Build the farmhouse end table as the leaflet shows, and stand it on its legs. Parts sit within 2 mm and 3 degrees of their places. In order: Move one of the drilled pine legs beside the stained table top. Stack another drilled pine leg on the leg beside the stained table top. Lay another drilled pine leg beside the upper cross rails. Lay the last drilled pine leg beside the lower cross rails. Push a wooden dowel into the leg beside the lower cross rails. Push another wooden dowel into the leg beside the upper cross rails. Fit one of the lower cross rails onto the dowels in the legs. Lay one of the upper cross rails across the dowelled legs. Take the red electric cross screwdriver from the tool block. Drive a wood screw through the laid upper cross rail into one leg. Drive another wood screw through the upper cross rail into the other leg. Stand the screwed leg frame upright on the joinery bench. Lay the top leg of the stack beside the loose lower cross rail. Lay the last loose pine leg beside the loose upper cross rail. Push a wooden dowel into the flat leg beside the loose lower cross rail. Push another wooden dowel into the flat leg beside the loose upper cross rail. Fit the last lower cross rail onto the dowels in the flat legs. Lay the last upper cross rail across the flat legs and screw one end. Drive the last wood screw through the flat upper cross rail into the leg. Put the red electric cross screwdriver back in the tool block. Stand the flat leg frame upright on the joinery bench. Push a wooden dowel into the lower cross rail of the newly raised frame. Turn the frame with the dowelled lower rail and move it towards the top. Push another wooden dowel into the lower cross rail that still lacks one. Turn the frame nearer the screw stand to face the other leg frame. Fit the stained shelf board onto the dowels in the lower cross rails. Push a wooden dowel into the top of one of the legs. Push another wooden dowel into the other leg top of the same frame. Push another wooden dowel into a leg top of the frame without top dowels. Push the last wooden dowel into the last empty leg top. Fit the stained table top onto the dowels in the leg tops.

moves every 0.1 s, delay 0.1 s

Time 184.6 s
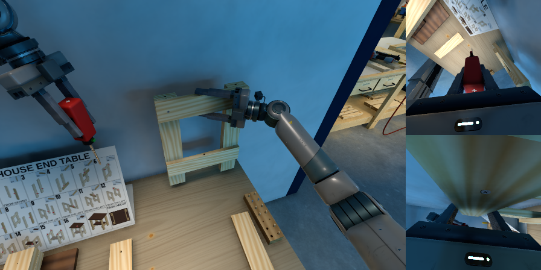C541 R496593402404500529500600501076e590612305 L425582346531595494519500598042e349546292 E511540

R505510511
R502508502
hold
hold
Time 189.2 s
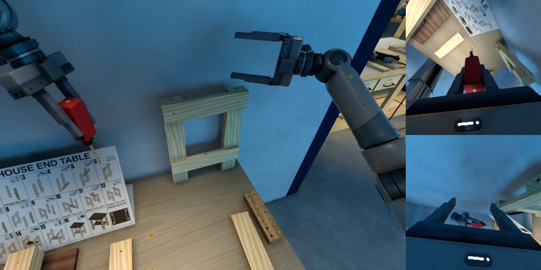C541 R523553400404499529500600502106e611591307 L425582347531595494519500598042e349546293 E511540

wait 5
R501498498
hold
hold
B499502502
B495507507
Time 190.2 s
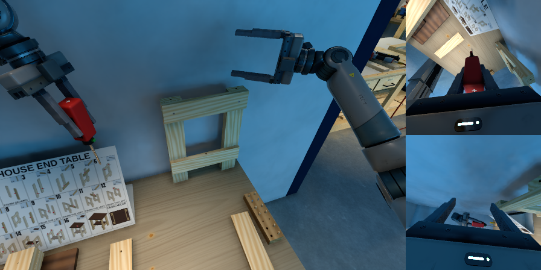C541 R523552400404499529499600502106e610591307 L425582347531595494519500598042e349546292 E511540

B488516515
B481525524
B475532532
B469539539
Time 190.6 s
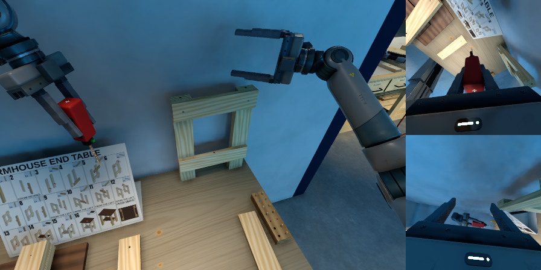C541 R523552399404499529499600502106e606590307 L425582346530595493519501598042e344546288 E511540

B464544544
R500499498 B461549549
B458551552
B456554555
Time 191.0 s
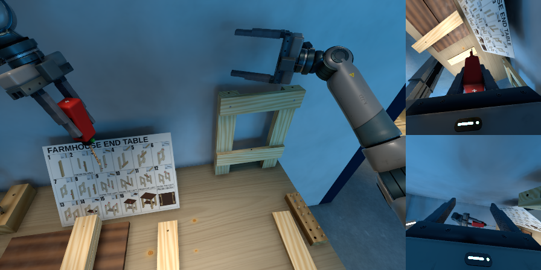C541 R523552399404499529499600502106e605591307 L425582346531595494519500598042e344546287 E511540

B455555556
B456554556
B457552554
B460550551
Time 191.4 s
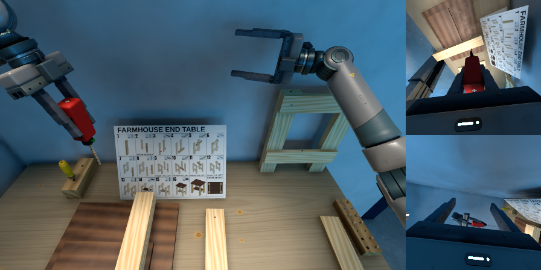C541 R523552399404499529500600502106e607591307 L425582347531595494519500598042e345546288 E511540

B463546547
B468540541
B473534535
B479527528
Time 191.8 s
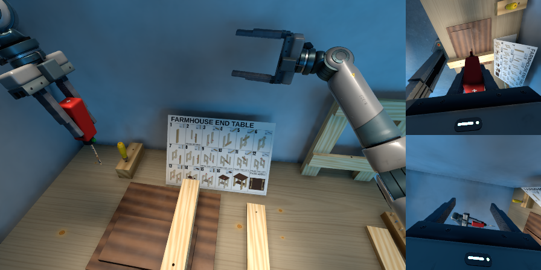C541 R524552400404499529500600502106e609591308 L426582347531595494519500598042e348546291 E511540

B485520520
B492511511
hold
hold
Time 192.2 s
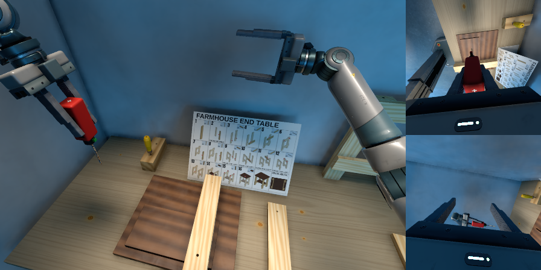C541 R524552400404499529500600502106e613591308 L426582347531595494519500598042e351546294 E511540

hold
hold
hold
hold
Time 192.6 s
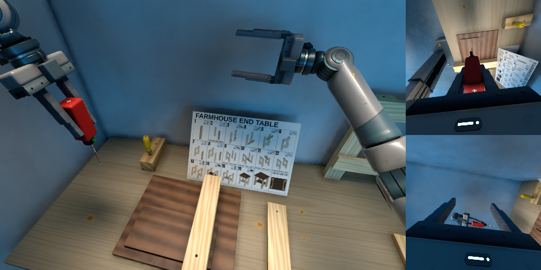C541 R523552399404499529499600502106e610591307 L425582347530595494519501598042e348546292 E511540

hold
hold
hold
R500504495500500498493
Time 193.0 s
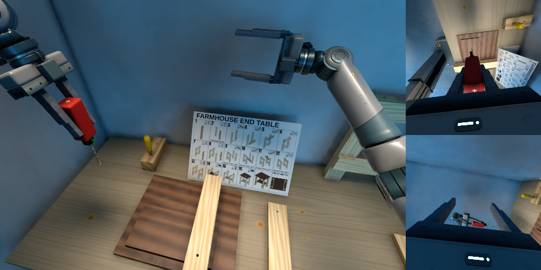C541 R523552400404499529499600502106e611591307 L425582347531595494519500598042e349546293 E511540

R497511491499500495500 L500498498
R493524483498500491500
R491538476496499486500
R489553468495499480500
